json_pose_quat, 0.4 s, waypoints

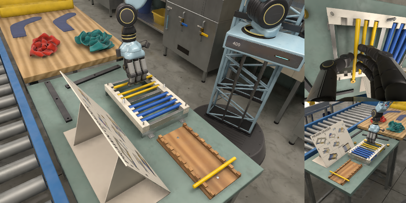R 575 -359 848, 7 19 -98, 32 93 20, 6, tips 0 -15 175, 30 15 178, 0 14 178, -30 14 178. Base. Camera 1230 182 1415, -65 -43 -63, -59 81 5
{"arm": {"position": [0.575, -0.359, 0.848], "rotation": [0.017, 0.165, 0.981, 0.100], "gripper": 0.006, "thumb": [0.000, -0.015, 0.175], "index": [0.030, 0.015, 0.178], "middle": [0.000, 0.014, 0.178], "ring": [-0.030, 0.014, 0.178]}, "base": [0.000, 0.000, 0.000]}

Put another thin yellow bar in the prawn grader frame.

{"arm": {"position": [0.575, -0.360, 0.836], "rotation": [0.015, 0.154, 0.983, 0.100], "gripper": 0.000, "thumb": [0.000, 0.002, 0.168], "index": [0.030, 0.005, 0.174], "middle": [0.000, 0.005, 0.174], "ring": [-0.030, 0.003, 0.174]}}
